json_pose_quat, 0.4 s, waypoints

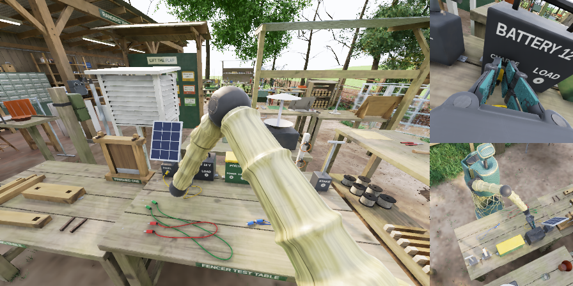R 891 17 71, 89 -24 -39, -25 -97 1, 13. Head -10 26. Camera 138 -15 655, 89 -15 -44, -17 -99 0
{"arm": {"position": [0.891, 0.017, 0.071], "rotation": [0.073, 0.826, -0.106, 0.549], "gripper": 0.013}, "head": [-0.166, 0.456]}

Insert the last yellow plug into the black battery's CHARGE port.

{"arm": {"position": [0.903, 0.013, 0.071], "rotation": [0.074, 0.819, -0.106, 0.559], "gripper": 0.006}, "head": [-0.163, 0.456]}
